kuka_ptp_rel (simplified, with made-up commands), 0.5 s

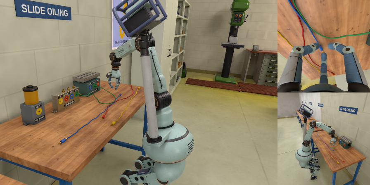R joints 17 6 101 1 57 18, 430 -135 90, 5 -6 -100, 82 -57 8, 27, tips 0 -21 146, 18 11 146, -19 11 147. Torso joints 142. Base. Camera -528 1111 575, 48 -82 -32, -85 -52 5

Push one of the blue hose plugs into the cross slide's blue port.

PTP_REL {A1 5.05, A2 2.43, A3 -1.41, A4 2.10, A5 1.99, A6 3.32}
